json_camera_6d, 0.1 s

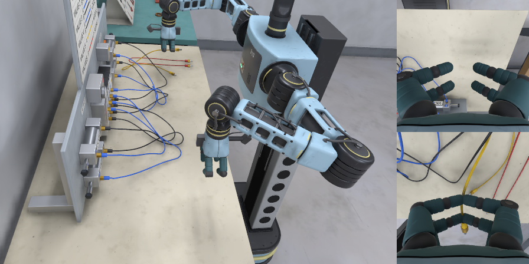R -144 -363 1481, -11 75 65, -18 -66 73, 0, tips 19 -5 108, 19 6 108, -19 4 108, -19 -5 108. L 33 102 891, -10 75 65, 12 66 -75, 28, tips 19 22 109, 19 -22 109, -19 -22 109, -19 22 109. Base. Camera 842, 11 -75 -65
{"right": {"position": [-0.144, -0.363, 1.481], "rotation": [-0.977, 0.041, -0.210, -0.184, -0.659, 0.729], "gripper": 0.000, "thumb": [0.019, -0.005, 0.108], "index": [0.019, 0.006, 0.108], "middle": [-0.019, 0.004, 0.108], "ring": [-0.019, -0.005, 0.108]}, "left": {"position": [0.033, 0.102, 0.891], "rotation": [0.988, 0.001, 0.156, 0.117, 0.656, -0.746], "gripper": 0.028, "thumb": [0.019, 0.022, 0.109], "index": [0.019, -0.022, 0.109], "middle": [-0.019, -0.022, 0.109], "ring": [-0.019, 0.022, 0.109]}, "base": [0.000, 0.000, 0.000]}

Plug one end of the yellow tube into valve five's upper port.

{"right": {"position": [-0.130, -0.347, 1.448], "rotation": [-0.777, 0.347, -0.526, -0.622, -0.556, 0.552], "gripper": 0.000, "thumb": [0.019, 0.009, 0.095], "index": [0.019, -0.014, 0.088], "middle": [-0.019, -0.014, 0.088], "ring": [-0.019, 0.014, 0.088]}, "left": {"position": [0.033, 0.102, 0.891], "rotation": [0.988, 0.001, 0.156, 0.117, 0.657, -0.745], "gripper": 0.028, "thumb": [0.019, 0.022, 0.109], "index": [0.019, -0.022, 0.109], "middle": [-0.019, -0.022, 0.109], "ring": [-0.019, 0.022, 0.109]}, "base": [0.000, 0.000, 0.000]}
